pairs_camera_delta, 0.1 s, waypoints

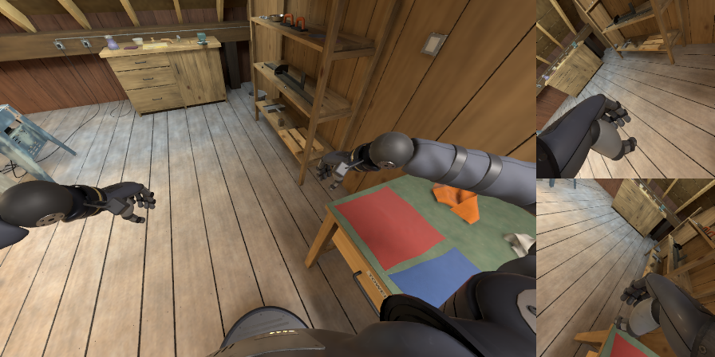R 183 10 559, 0 67 74, -44 -67 60, 28, tips 15 25 125, 21 68 125, 4 68 125, -12 69 122, -28 71 109. L -341 93 496, 0 67 74, -6 74 -67, 28, tips 15 -25 124, 21 -68 125, 4 -69 125, -12 -69 122, -27 -71 109. Base. Head -12 48. Camera 1458, 0 -67 -74

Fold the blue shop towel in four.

R: position x=+0 y=+0 z=+0 rotation rx=+0.0 ry=+0.2 rz=+0.3 grip=+1 thumb thumb_x=+0 thumb_y=+0 thumb_z=+0 index index_x=+0 index_y=+0 index_z=+0 middle middle_x=+0 middle_y=+0 middle_z=+0 ring ring_x=+0 ring_y=+0 ring_z=+0 little little_x=+0 little_y=+0 little_z=+0 | L: position x=+0 y=+0 z=+0 rotation rx=+0.1 ry=+0.2 rz=+0.3 grip=+1 thumb thumb_x=+0 thumb_y=+0 thumb_z=+0 index index_x=+0 index_y=+0 index_z=+0 middle middle_x=+0 middle_y=+0 middle_z=+0 ring ring_x=+0 ring_y=+0 ring_z=+0 little little_x=+0 little_y=+0 little_z=+0 | base forward=+19 left=-1 turn_left=-9.5 | head pan=-0.3 tilt=-0.2
